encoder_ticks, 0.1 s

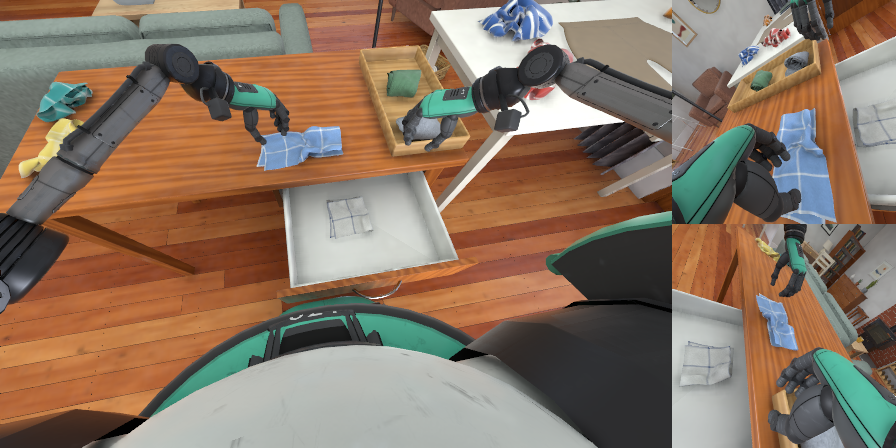R joints 41 79 -43 110 101 -49 -37, 467 -278 885, 5 5 -100, 58 81 7, 30, tips 15 24 124, 22 70 126, 4 70 125, -12 69 122, -28 72 110. L joints 59 33 -53 87 75 -63 -26, 561 58 867, 2 -5 -100, -44 90 -5, 38, tips 15 -21 124, 21 -74 125, 4 -73 125, -13 -74 122, -28 -76 109. Torso joints 242. Base. Head -10 58. Camera 119 -12 1272, 41 -9 -91, -17 -98 2
2514,2948,1556,3296,3200,1487,1624,30,15,24,124,22,70,126,4,70,125,-12,69,122,-28,72,110,2722,2422,1442,3032,2896,1327,1754,38,15,-21,124,21,-74,125,4,-73,125,-13,-74,122,-28,-76,109,242,0,0,2048,1934,2708

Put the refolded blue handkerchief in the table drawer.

2513,2948,1556,3296,3201,1487,1623,31,15,24,124,22,70,126,4,70,125,-13,70,122,-28,71,109,2761,2340,1429,2913,2942,1297,1619,38,15,-21,124,21,-73,125,4,-73,125,-13,-74,122,-28,-75,109,242,0,0,2048,1933,2708
